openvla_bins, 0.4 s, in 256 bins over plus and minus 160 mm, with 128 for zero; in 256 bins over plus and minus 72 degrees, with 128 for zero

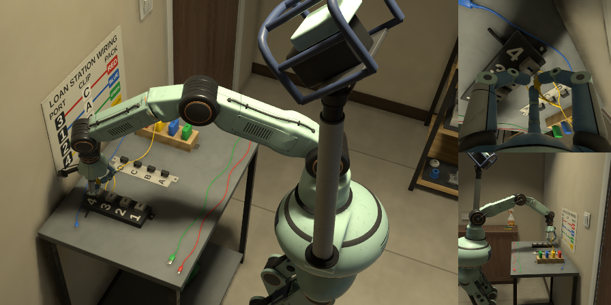R -404 96 1824, -4 56 83, 7 -82 56, 16, tips 0 -16 131, 14 7 133, -14 7 133. Base. Camera 1435, 5 -71 -70

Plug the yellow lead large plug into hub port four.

128 130 124 131 75 74 0 128 128 128 128 128 128 128 128 128 128 128 128
